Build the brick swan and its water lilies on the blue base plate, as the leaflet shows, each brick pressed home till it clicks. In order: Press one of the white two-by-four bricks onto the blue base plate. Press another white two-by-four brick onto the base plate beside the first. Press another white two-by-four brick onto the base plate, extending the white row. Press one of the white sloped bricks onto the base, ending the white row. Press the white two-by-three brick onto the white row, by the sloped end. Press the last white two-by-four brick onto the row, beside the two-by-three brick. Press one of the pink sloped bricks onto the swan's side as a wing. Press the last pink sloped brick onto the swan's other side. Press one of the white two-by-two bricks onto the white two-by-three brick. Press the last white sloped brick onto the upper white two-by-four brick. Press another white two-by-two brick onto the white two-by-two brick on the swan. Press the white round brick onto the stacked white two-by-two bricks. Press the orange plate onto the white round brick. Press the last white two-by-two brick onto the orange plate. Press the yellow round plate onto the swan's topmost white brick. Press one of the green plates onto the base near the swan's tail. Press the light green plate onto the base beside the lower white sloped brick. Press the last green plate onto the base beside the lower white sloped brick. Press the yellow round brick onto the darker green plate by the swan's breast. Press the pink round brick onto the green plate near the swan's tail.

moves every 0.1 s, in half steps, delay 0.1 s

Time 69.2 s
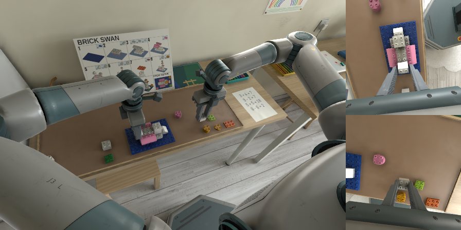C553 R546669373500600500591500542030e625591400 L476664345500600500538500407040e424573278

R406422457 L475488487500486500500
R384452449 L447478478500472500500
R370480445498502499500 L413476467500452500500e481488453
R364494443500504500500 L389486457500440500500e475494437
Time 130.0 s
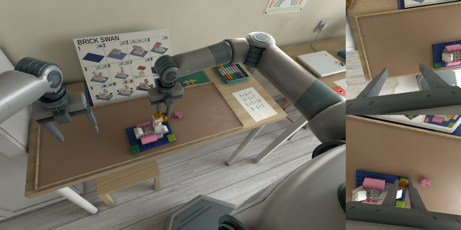C553 R503668370500600500592500539030e583591392 L428645327501600501593499538100e416563240

L441502462
hold
L493502493
hold
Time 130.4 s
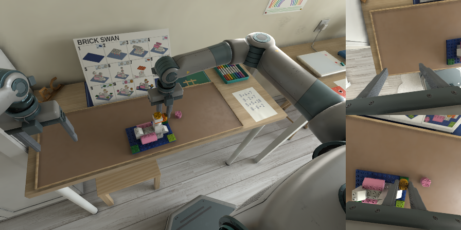C553 R503668369500600500592500539030e583592392 L416645319501600501592499538100e415567231

hold
hold
L499500497
hold
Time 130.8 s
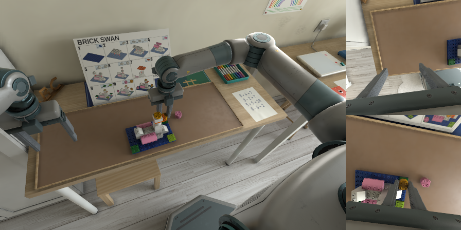C553 R503668370500600500592500539030e583592392 L415645320500600501593500538100e415567231

L498498499
hold
hold
hold
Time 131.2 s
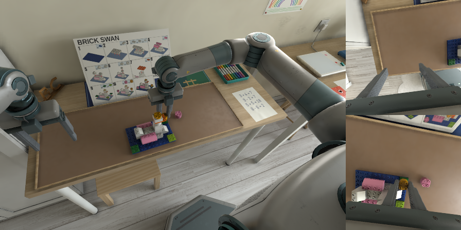C553 R503668370500600500592500539030e583592392 L415645320500600501593500538100e415567231

R501512498
R502520497
R502522497
R499518497
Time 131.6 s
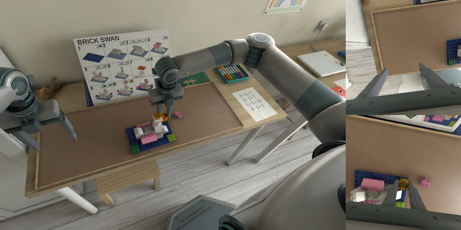C553 R503670370500600500592500539030e583593392 L415644320500600501593500538100e415567231

R499520497
R499524497
R499526497
R499520497498500499500
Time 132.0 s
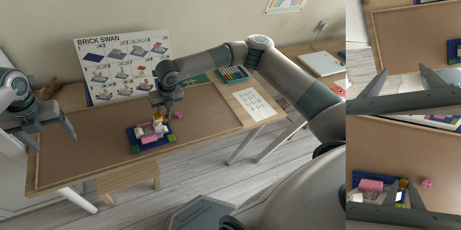C553 R503672370500600500592500539030e583594392 L415644319500600501593500538100e415567231

R499512497
R501504496
hold
hold
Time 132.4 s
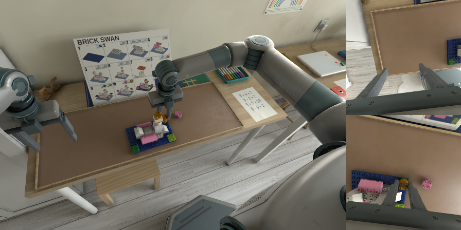C553 R503672370500600500592500539030e583594392 L415645319500600501592500538100e415567232

R499502497
hold
hold
R499502497500500500511
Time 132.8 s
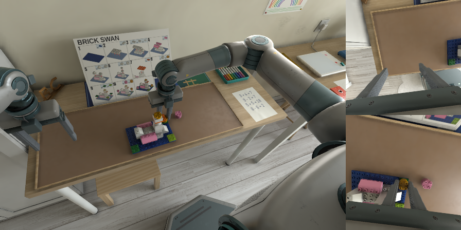C553 R503672370500600500592500539030e583594392 L415645320500600501593500538100e415567232

R499500497
hold
R499494497
R501470498
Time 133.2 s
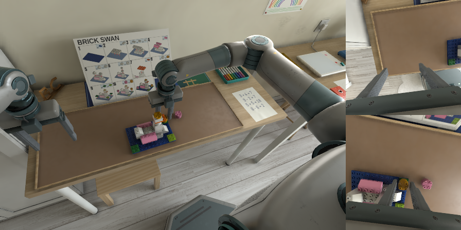C553 R503672370500600500592500539041e583594392 L415645320500600501593500538100e415567232

R511446502
R546446522500502500500
R583470542501504498500
R592504549500506500500
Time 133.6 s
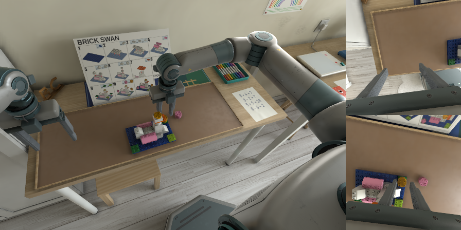C553 R506665371500600500592500539041e586590393 L415645320500600501593500538100e415567232

R578524542
R546528522
hold
hold
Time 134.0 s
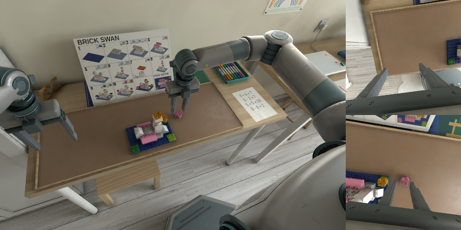C553 R520667379499600500593501536041e601591398 L415644320500600501593500538100e415567231

hold
hold
hold
hold
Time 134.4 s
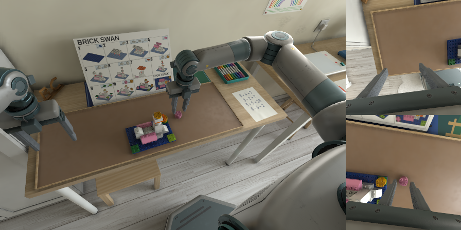C553 R520667379500600500593500536041e601591398 L415645320500600501593500538100e415567231

R501512498501502498504
R501524498e506508502 L499502497
R499532497e504516501 Le505486532
R499534497
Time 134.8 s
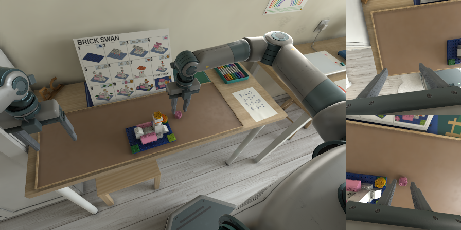C553 R520669379500600500594500535045e601592398 L415645320500600501593500538100e415567232

R499530497
R499528497
R499516497
hold
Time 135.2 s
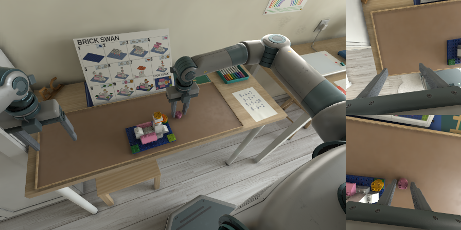C553 R520674379501600500594499535045e601595397 L415645320500600501593500538100e415566232

hold
R499500497500500500475
hold
hold
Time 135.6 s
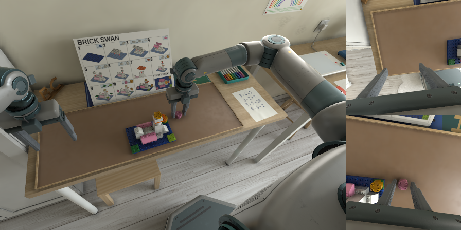C553 R520675379500600500594500535045e601595397 L415644320500600501593500538100e415566232

hold
hold
hold
R501468496
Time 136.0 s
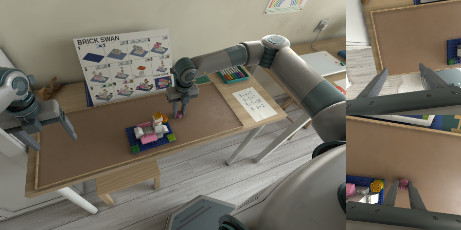C553 R520675379500600500594500535030e601595397 L415644320500600501593500538100e415566232

R499434494500498500500
R494392491500494500500
R487372486500488500500
R478362475500480500500
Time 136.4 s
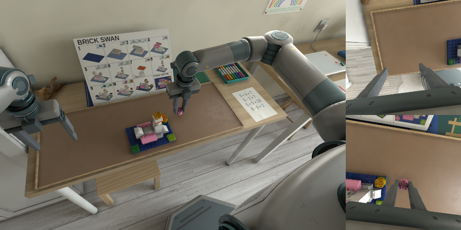C553 R520666379500600500593500536030e601590398 L415644320500600501593500538100e415566232

R467366463500468500500
R449386443500450500500
R430414425501430498500e424452472
R414450407501412498500
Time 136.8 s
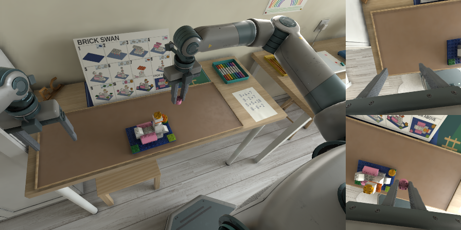C553 R515642374499600500585500553030e596577395 L415644320500600501593500538100e415566232

R401478398500402500500
R398496391500398500500
R398504391500398500500
R398508391499398502500
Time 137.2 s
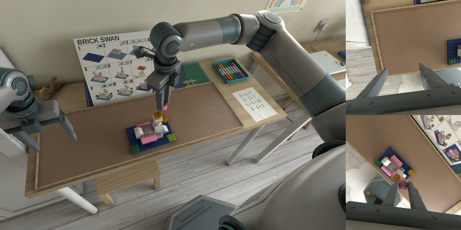C553 R499636357501600500543500590030e575573387 L415645319500600501592500538100e415566231

R400520395499400502500
R412550405499410502500
R428584421499426502500
R454616451499452502500
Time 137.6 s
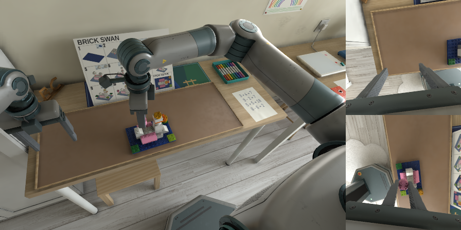C553 R482639338501600500484500599030e555576375 L415644319500600501592500538100e415566232

R477634474501476503500
R492628490501492503500
R498610496
R499568497
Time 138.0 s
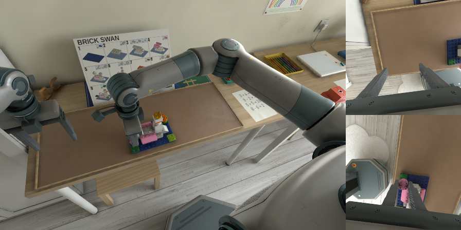C553 R476660332501600500463500593030e549590371 L415645320500600501593500538100e415566232

R501534498
hold
hold
hold
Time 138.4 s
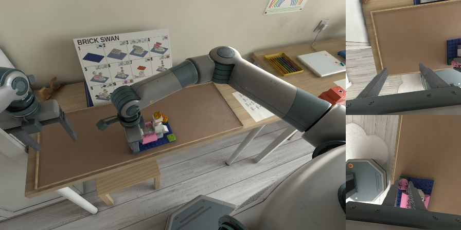C553 R476668332500600500463500593030e549595371 L415644320500600501593500538100e415566232

R499512497
R498520499
R497522498
R498518499
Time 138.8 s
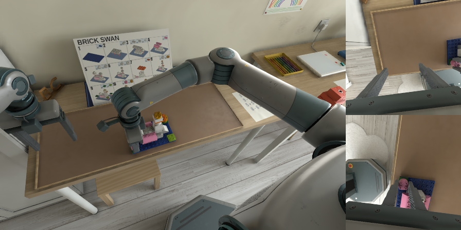C553 R476670332500600500463500593030e549596371 L415644320500600501593500538100e415566232

R499520497
R499526497
R499526497
hold
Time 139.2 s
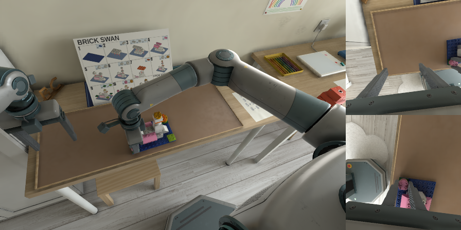C553 R475672332500600500463500593030e549597370 L415644320500600501593500538100e415566232

R499512497
R499506497
R499504497
hold
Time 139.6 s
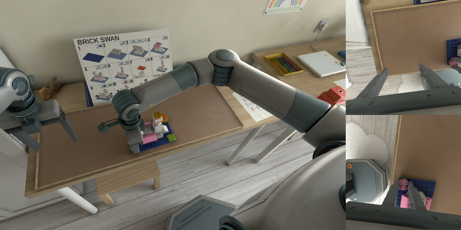C553 R475672332500600500463500593030e549597370 L415645320500600501593500538100e415566232

hold
R499502497500500500511
hold
hold
R499496497
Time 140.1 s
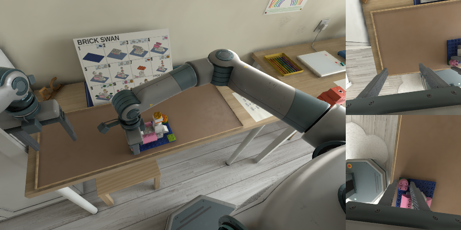C553 R475672332500600500463500593041e549597370 L415645320500600501593500538100e415566232

R496476492
R491450489
R485422483
R483404479
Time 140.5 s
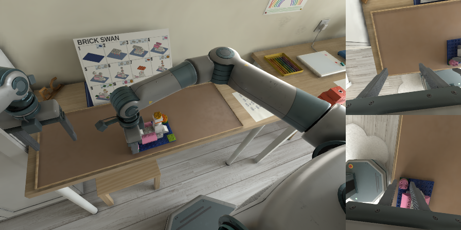C553 R474667331500600500463500593041e548595370 L415644320500600501593500538100e415566232

R481394475
R481394475
R483404479
R485422480501500498540
